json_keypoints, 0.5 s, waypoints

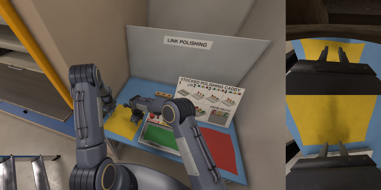R 448 203 42, 0 0 -100, 100 -6 0, 34. L 459 419 42, 0 0 -100, 100 -5 0, 34. Base. Camera 50 28 785, 65 22 -73, 32 -95 0
{"right": {"points": [447.7, 203.3, 161.7, 420.7, 204.6, 41.7, 474.9, 201.4, 41.8]}, "left": {"points": [459.2, 419.1, 162.4, 485.8, 417.1, 42.4, 432.0, 420.0, 42.5]}, "base": [0.0, 0.0, 0.000]}

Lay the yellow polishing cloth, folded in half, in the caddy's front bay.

{"right": {"points": [446.1, 202.5, 134.4, 419.3, 204.1, 14.3, 473.6, 200.9, 14.4]}, "left": {"points": [457.2, 418.7, 133.7, 484.2, 416.9, 13.8, 430.4, 419.7, 13.7]}, "base": [-0.2, 0.1, 0.000]}
